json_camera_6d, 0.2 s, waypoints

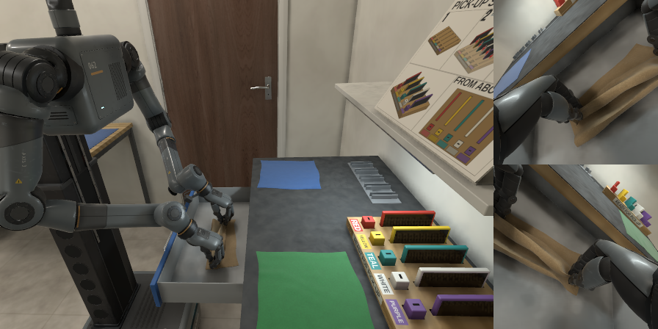R -110 307 893, 5 89 45, 100 -2 -7, 0, tips 17 40 124, 24 53 125, 6 52 127, -13 47 121. L -91 219 1062, 5 89 45, -100 3 6, 0, tips 16 -40 125, 24 -55 126, 6 -54 127, -13 -47 121. Base. Camera 1379, -5 -89 -45
{"right": {"position": [-0.110, 0.307, 0.893], "rotation": [0.050, -0.453, 0.890, 0.998, -0.019, -0.066], "gripper": 0.000, "thumb": [0.017, 0.040, 0.124], "index": [0.024, 0.053, 0.125], "middle": [0.006, 0.052, 0.127], "ring": [-0.013, 0.047, 0.121]}, "left": {"position": [-0.091, 0.219, 1.062], "rotation": [-0.041, 0.454, -0.890, -0.998, 0.027, 0.060], "gripper": 0.000, "thumb": [0.016, -0.040, 0.125], "index": [0.024, -0.055, 0.126], "middle": [0.006, -0.054, 0.127], "ring": [-0.013, -0.047, 0.121]}, "base": [0.000, 0.000, 0.000]}

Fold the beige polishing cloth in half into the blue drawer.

{"right": {"position": [-0.106, 0.285, 0.882], "rotation": [0.052, -0.454, 0.890, 0.997, -0.030, -0.073], "gripper": 0.000, "thumb": [0.022, 0.076, 0.105], "index": [0.022, 0.031, 0.115], "middle": [0.006, 0.038, 0.118], "ring": [-0.012, 0.048, 0.121]}, "left": {"position": [-0.092, 0.197, 1.051], "rotation": [-0.041, 0.451, -0.892, -0.998, 0.019, 0.055], "gripper": 0.000, "thumb": [0.022, -0.080, 0.106], "index": [0.022, -0.032, 0.115], "middle": [0.006, -0.039, 0.118], "ring": [-0.012, -0.048, 0.121]}, "base": [0.000, 0.000, 0.001]}
